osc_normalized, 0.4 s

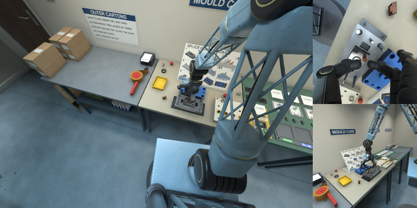R 536 56 60, 0 -1 -100, 94 35 0, 14, tips 0 -21 157, 30 97 175, 0 16 160, -30 99 175. Base. Camera 6 213 788, 51 7 -86, 14 -99 0

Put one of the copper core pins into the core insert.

[-0.001, 0.002, -0.001, 0.008, -0.006, 0.000, 0.85, 0.000, 0.028, 0.006, 0.000, 0.120, -0.081, 0.000, -0.023, -0.001, 0.000, 0.108, -0.081, 0.000, 0.000, 0.000]
